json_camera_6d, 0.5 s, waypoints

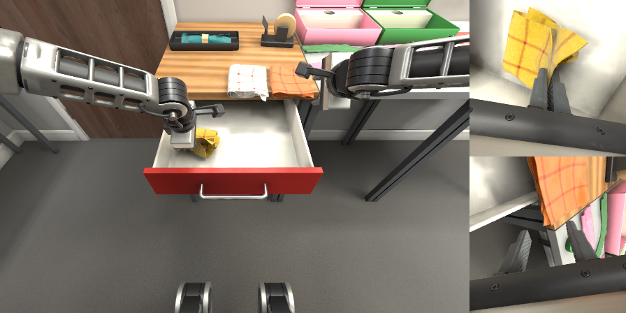R 214 -172 538, -1 -17 99, -1 -99 -17, 51. L -119 -43 586, 0 31 95, 0 95 -31, 4. Base. Head 0 52. Camera 1172, 0 -62 -79
{"right": {"position": [0.214, -0.172, 0.538], "rotation": [-1.000, 0.008, -0.008, -0.007, -0.986, -0.167], "gripper": 0.051}, "left": {"position": [-0.119, -0.043, 0.586], "rotation": [1.000, -0.004, 0.004, 0.005, 0.950, -0.311], "gripper": 0.004}, "base": [0.000, 0.000, 0.000], "head": [0.000, 0.908]}

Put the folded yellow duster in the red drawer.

{"right": {"position": [0.215, -0.172, 0.538], "rotation": [-1.000, 0.008, -0.008, -0.007, -0.984, -0.176], "gripper": 0.051}, "left": {"position": [-0.119, -0.026, 0.594], "rotation": [1.000, -0.004, 0.002, 0.004, 0.950, -0.312], "gripper": 0.000}, "base": [0.001, 0.000, 0.000], "head": [0.000, 0.908]}
